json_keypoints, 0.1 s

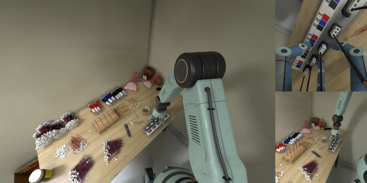R 401 34 38, 0 0 -100, 79 62 0, 53, tips 0 -34 146, 30 17 146, -30 17 146. Base. Camera 49 206 796, 65 -3 -76, -5 -100 0
{"arm": {"points": [400.8, 34.2, 158.0, 371.9, 11.9, 38.0, 429.3, 56.8, 38.0], "thumb": [0.0, -34.3, 146.3], "index": [30.0, 17.5, 146.2], "middle": [-29.5, 17.2, 146.3]}, "base": [0.0, 0.0, 0.000]}

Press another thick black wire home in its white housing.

{"arm": {"points": [400.1, 34.3, 159.2, 371.3, 12.1, 39.3, 428.4, 56.8, 39.2], "thumb": [0.0, -34.4, 146.3], "index": [30.3, 17.5, 146.1], "middle": [-28.9, 16.7, 146.3]}, "base": [0.1, -0.1, 0.000]}
